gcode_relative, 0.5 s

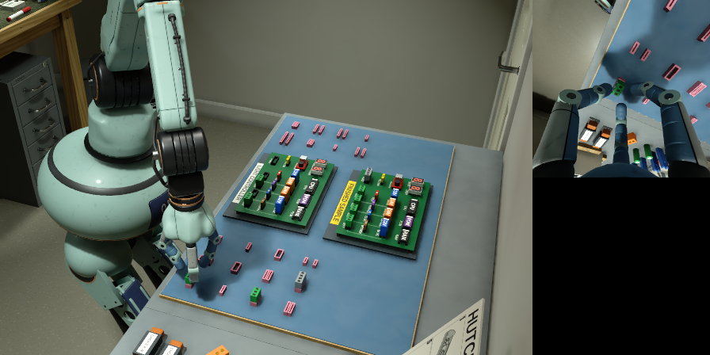R 273 -291 915, 0 0 -100, 100 1 0, 31, tips 0 -23 147, 20 12 147, -20 11 147. Base. Camera 687 -1028 1684, -28 78 -56, 94 35 1

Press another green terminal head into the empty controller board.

G91 G1 X0.2 Y-0.4 Z-15.2 A0.0 B0.0 C0.0 S18.5
M100 (thumb) 0.0 5.1 0.0
M100 (index) -4.4 -3.4 0.0
M100 (middle) 5.2 -3.0 0.0
